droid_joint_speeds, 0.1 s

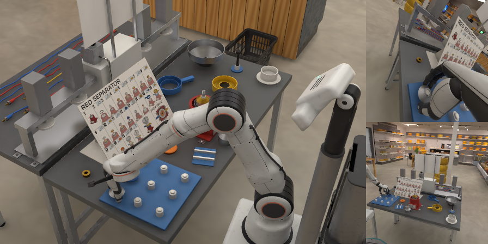R joints -12 22 115 -71 44 95, 634 13 795, 0 -1 -100, 67 -74 1, 54, tips 21 29 176, 34 103 178, 9 105 178, -14 57 87, -30 57 78. Torso joints 424. Base. Camera -19 950 2086, 29 -71 -65, -93 -38 0

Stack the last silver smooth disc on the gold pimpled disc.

[0.00, -0.06, 0.03, 0.03, 0.02, -0.05, 0.71, 0.000, 0.000, 0.000, 0.000, 0.000, 0.000, 0.000, 0.000, 0.000, 0.001, -0.001, -0.015, 0.000, 0.002, -0.013, 0.000, 0.000, 0.000, 0.00]
